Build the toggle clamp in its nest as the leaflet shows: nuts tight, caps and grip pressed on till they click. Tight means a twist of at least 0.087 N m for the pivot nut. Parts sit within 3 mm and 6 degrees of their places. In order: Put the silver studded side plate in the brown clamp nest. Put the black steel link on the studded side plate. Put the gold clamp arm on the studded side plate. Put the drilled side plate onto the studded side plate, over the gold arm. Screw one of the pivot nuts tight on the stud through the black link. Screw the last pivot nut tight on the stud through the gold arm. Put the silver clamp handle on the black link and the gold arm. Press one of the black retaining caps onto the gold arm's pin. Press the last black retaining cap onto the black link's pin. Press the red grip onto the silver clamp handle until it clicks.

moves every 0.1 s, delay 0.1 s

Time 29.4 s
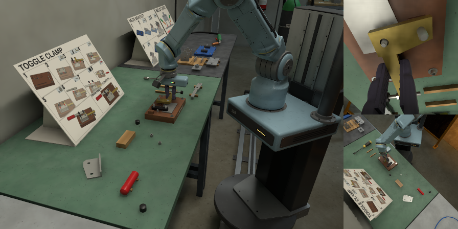C529 R497620497501600499404501529015e540512460

R500504500
R500503500
hold
R500500500
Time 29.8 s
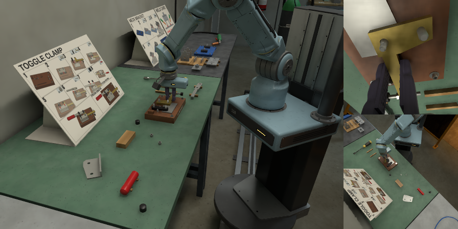C529 R497621497501600499404501529015e539513460

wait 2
R500501500500500500514
R500501500500500500507
R500500500
hold
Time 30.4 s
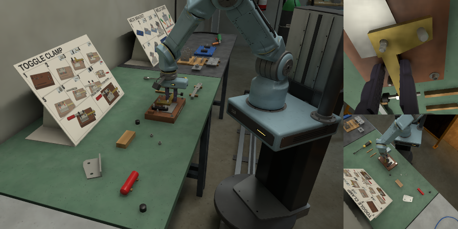C529 R497621497500600499404501530025e539513460

hold
hold
R499499500
R498496501
R499490501
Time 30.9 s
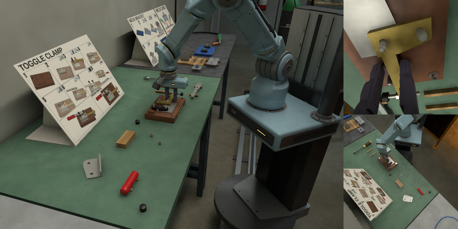C529 R497621497501600499404501529022e539512460

R499484498
R494476487499498500500
R487472475498496500500
R480480463497495501500
